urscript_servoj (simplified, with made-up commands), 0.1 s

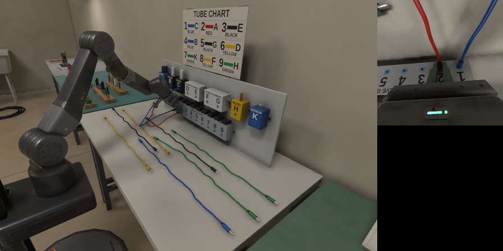R joints -21 48 76 -30 25 44, 748 151 933, 58 0 -81, 0 100 0, 11. Torso joints 428. Base. Camera 107 -821 1422, 53 72 -45, 81 -59 1
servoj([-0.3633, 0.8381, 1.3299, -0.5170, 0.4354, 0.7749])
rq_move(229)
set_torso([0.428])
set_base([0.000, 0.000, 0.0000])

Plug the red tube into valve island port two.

servoj([-0.3639, 0.8364, 1.3365, -0.5260, 0.4304, 0.7844])
rq_move(255)
